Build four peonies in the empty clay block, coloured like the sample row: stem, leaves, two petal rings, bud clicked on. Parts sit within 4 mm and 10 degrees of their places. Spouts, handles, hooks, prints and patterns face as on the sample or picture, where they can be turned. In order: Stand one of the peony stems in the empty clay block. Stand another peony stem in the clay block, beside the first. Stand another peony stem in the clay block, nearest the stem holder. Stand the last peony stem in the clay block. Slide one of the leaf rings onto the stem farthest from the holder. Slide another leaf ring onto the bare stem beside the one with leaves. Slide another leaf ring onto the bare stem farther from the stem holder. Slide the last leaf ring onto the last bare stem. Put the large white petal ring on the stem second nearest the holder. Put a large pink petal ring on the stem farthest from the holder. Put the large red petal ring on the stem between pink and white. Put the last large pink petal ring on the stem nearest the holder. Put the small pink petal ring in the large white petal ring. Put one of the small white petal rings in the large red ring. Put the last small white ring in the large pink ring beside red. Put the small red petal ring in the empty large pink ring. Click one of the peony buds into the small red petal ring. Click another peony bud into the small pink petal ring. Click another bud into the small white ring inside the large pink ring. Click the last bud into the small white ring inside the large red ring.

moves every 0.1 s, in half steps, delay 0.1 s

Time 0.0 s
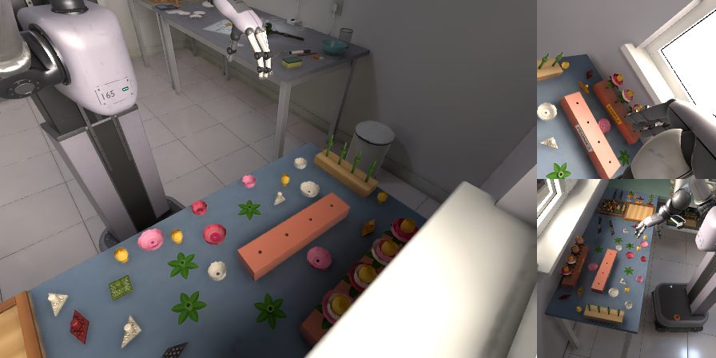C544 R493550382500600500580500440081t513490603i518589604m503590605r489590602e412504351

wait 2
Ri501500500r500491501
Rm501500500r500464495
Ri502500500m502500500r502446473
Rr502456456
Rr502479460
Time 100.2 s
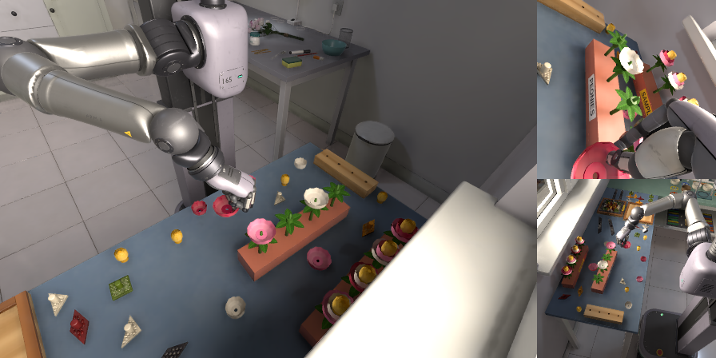C544 R493602336496600503599505485000t512533604i514546605m505537559r492534553e402546359

R548470489504544512500
R554474487504544512500
R558476489504544512500
R560478488506544511500
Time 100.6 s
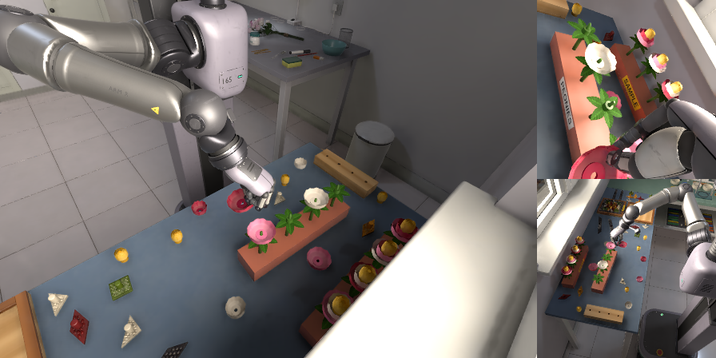C544 R500597334491599507592511463000t512533604i514546605m505537559r492534553e410537357

R558482489506544511500
R552486491506544511500
R548490492504544512500e577464499
R542492494504544512500
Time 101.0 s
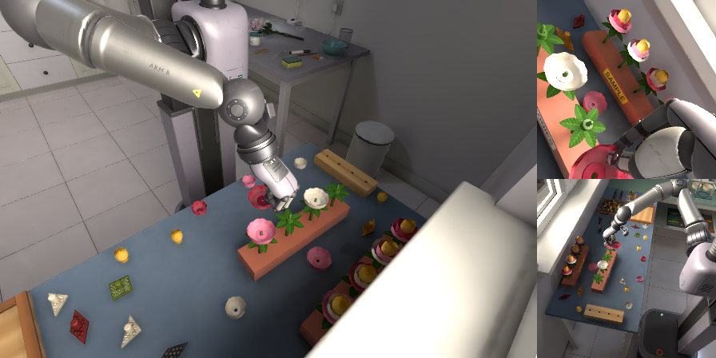C544 R510594332486598515576520439000t512533604i514546605m505537559r492534553e428525355

R541496493503542510500
R549504491504532507500
R558516489502520506500
R549530491501510502500
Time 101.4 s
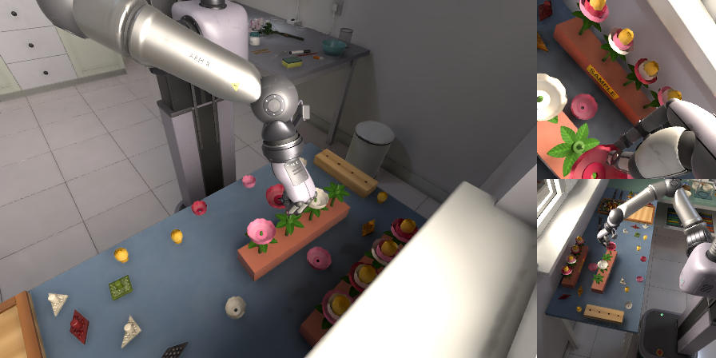C544 R517594331484597520562525426000t512533604i514546605m505537559r492534553e438522356

R532538495500504500500
R513530500
hold
hold
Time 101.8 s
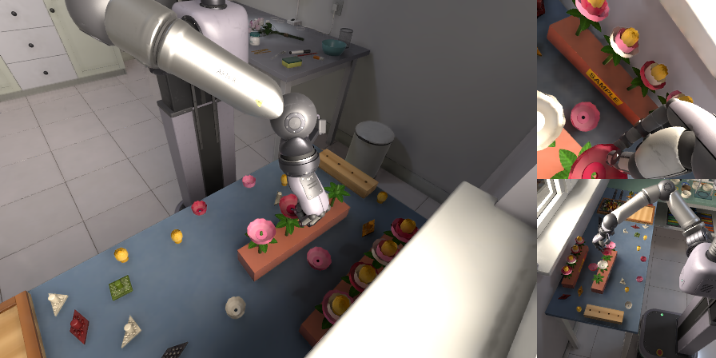C544 R522600329484597521559526424000t512533604i514546605m505537559r492534553e447523355

hold
hold
hold
R498504501
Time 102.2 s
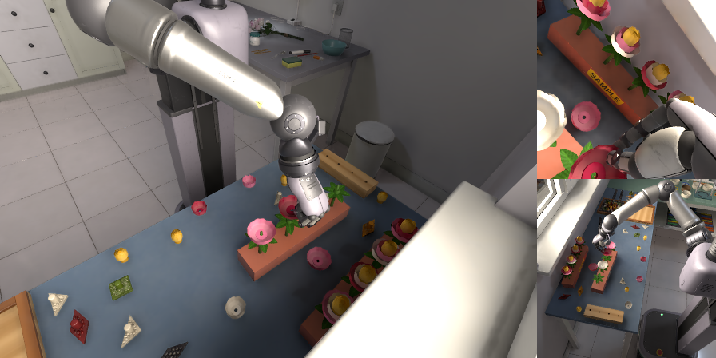C544 R522600330485597520560526424000t512533604i514546605m505537559r492534553e447524355

R497512503500500503500
R497518503
R500516503
R501516502e501512494
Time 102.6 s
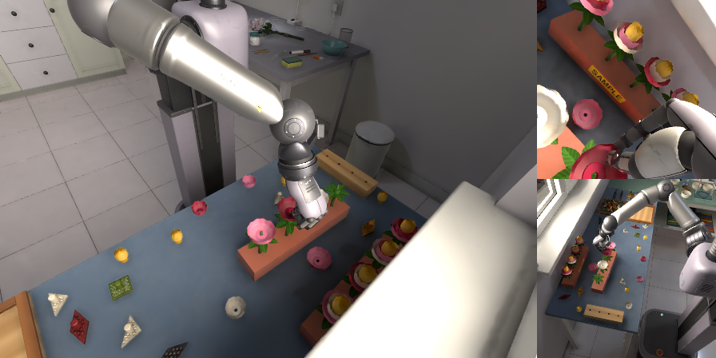C544 R522603330483596521559526424000t512533604i514546605m505537559r492534553e448524355

R501516502
R500514503
R500508503
R500504503
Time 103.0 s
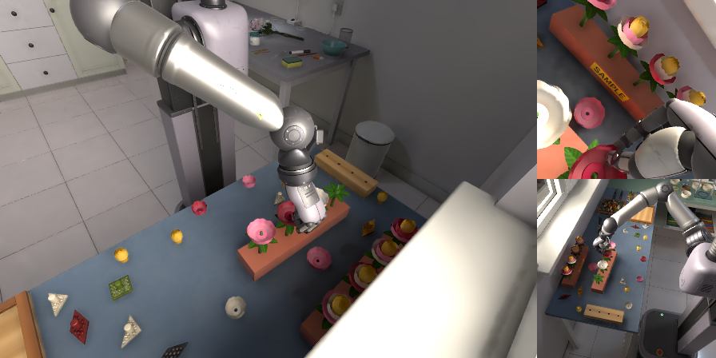C544 R522606329483596520559526424000t512533604i514546605m505537559r492534553e448526354

hold
hold
hold
hold
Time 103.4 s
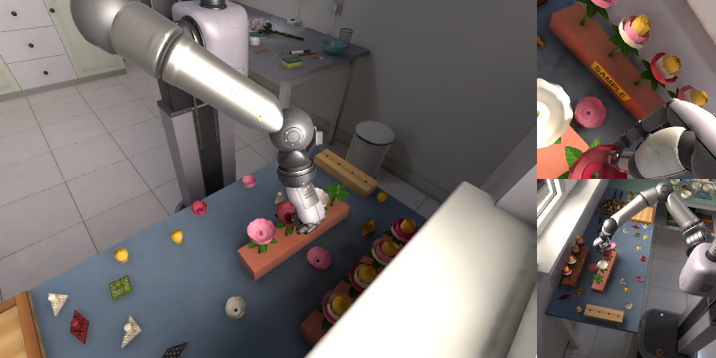C544 R522606329483596520559526424000t512533604i514546605m505537559r492534553e448526354

R501500502t500501500i500499500
Rt500499500i500501500
Rt500498500i500502500
Rt500496500i500504500
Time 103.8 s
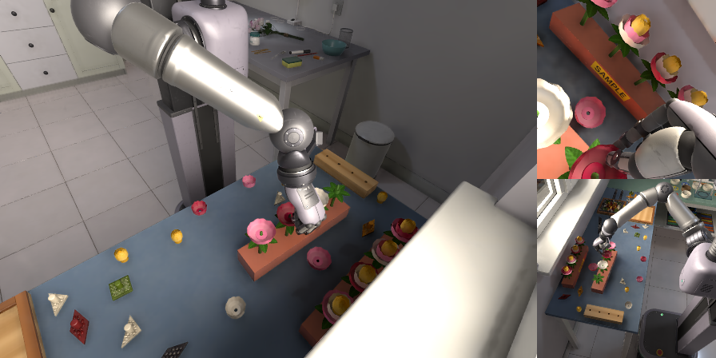C544 R522606329483596520559526424000t512532605i514546605m505537559r492534553e448526354

R503498500t500495500i499505500
Rt500494500i499506500m500500502r500500501
R503494500t500495500r500500502
R503478500
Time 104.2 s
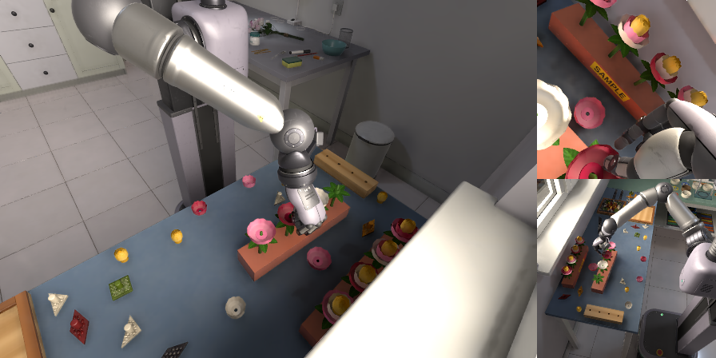C544 R522606329483596520559526424004t512527605i513551605m506537560r492534553e448526354

R504464499m500500502r500500502
R511464494498504501500
R517474489496510501500
R518488488494520502500
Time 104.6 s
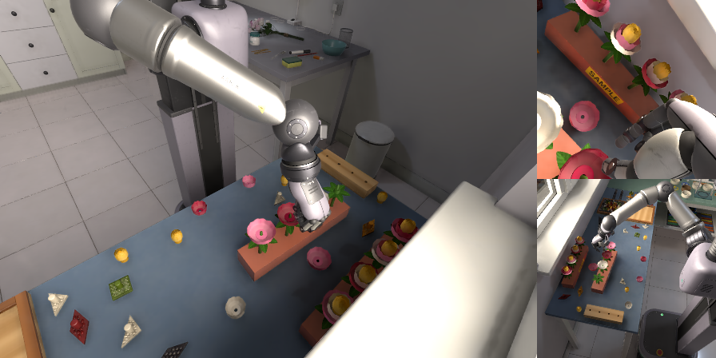C544 R523601328483597520558526422008t512525605i513553605m506537562r492534555e449524355

R517496489490530503500
R514498491487538506500
R514498491484542505500e546486519
R515500490484544505500
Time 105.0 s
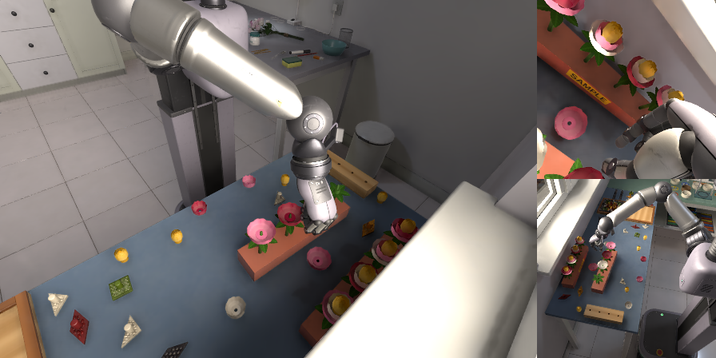C544 R526601325485597517540522411008t512525605i513553605m506537562r492534555e456522357

R517502489484544505500
R518506488484544505500
R518508488484544505500
R518510488484544505500
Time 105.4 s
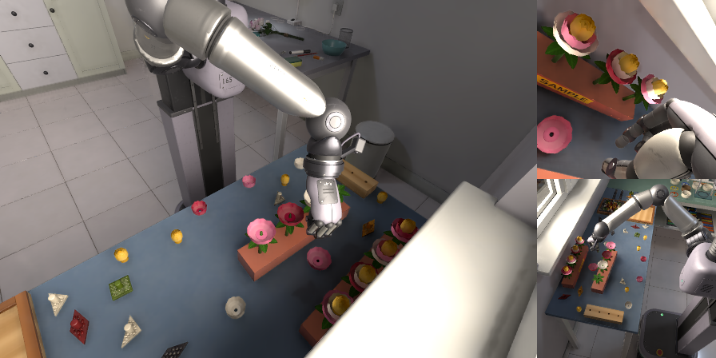C544 R529602323485598512514514402008t512525605i513553605m506537562r492534555e466522361

R517512489484546505500
R515516490484544505500
R515520493485542507500e557538516
R514538491487536506500
